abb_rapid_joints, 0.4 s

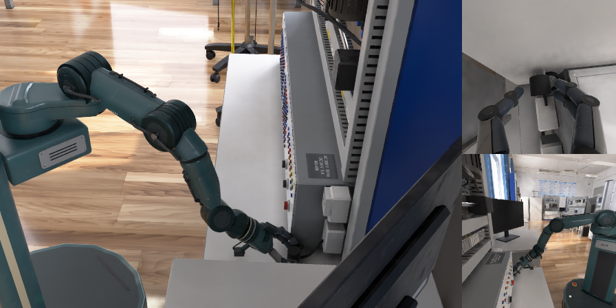R joints 33 41 93 64 124 36 121, 420 -523 34, 64 -47 -61, 64 76 9, 44, tips 0 -30 122, 10 29 123, -10 28 123. Torso joints 546. Camera -310 -1102 987, 55 60 -58, 74 -67 1
MoveAbsJ [32.7,41.3,93.0,63.7,124.3,35.9,120.7], vmax, fine, tool0;
g_MoveTo 43.6;
Set_thumb [0.0,-29.9,122.1];
Set_index [9.7,28.5,122.7];
Set_middle [-9.7,27.6,122.6];
Set_torso [545.8];

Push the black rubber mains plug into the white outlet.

MoveAbsJ [32.9,40.5,94.0,62.1,124.8,35.4,120.8], vmax, fine, tool0;
g_MoveTo 39.9;
Set_thumb [0.0,-25.9,122.1];
Set_index [9.7,24.5,122.7];
Set_middle [-9.7,23.6,123.0];
